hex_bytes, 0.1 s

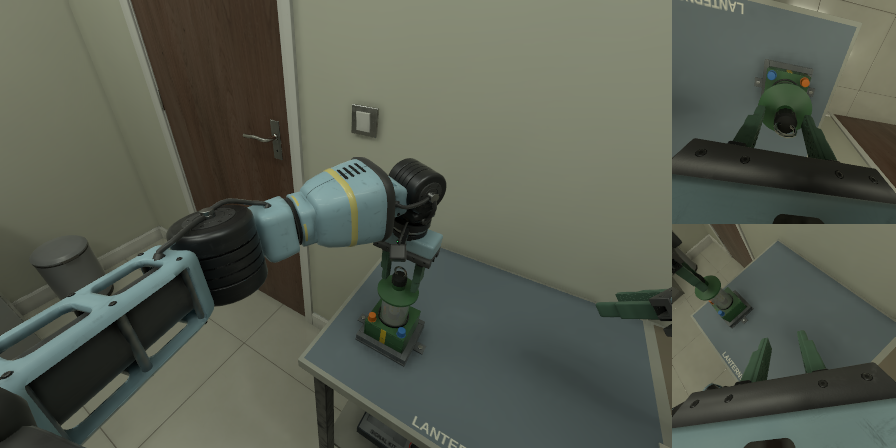R 419 365 305, -26 75 60, 92 0 40, 38. L 128 447 438, 0 100 -1, -81 1 59, 52. Base. Camera 630, 0 58 81, 100 0 0

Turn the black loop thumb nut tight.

800800800800800800A888017FB7A580080080086F800800800
